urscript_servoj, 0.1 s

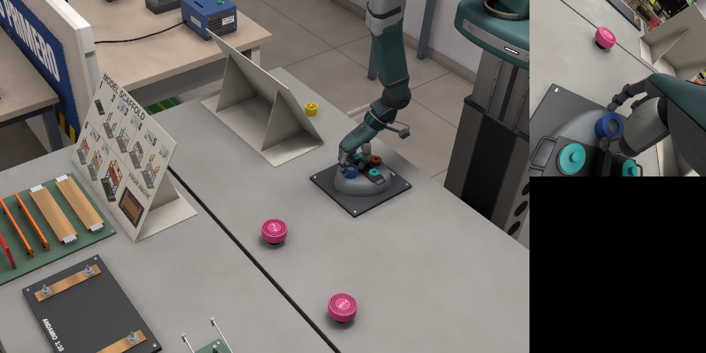R joints 17 78 118 -53 0, 438 -98 83, 0 0 -100, 95 -30 0, 24, tips 13 19 125, 28 72 125, 6 45 70. Torso joints 924. Base. Camera 1435 916 1269, -43 -62 -66, -82 57 0
servoj([0.2952, 1.3564, 2.0669, -0.9245, 0.0081])
rq_move(192)
set_thumb([0.013, 0.019, 0.125])
set_index([0.028, 0.072, 0.125])
set_middle([0.006, 0.045, 0.070])
set_torso([0.924])
set_base([0.000, 0.000, 0.0000])

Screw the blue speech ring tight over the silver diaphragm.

servoj([0.2997, 1.3591, 2.0635, -0.9242, 0.0022])
rq_move(226)
set_thumb([-0.002, 0.029, 0.124])
set_index([0.033, 0.062, 0.124])
set_middle([0.006, 0.045, 0.069])
set_base([0.000, 0.000, 0.0007])
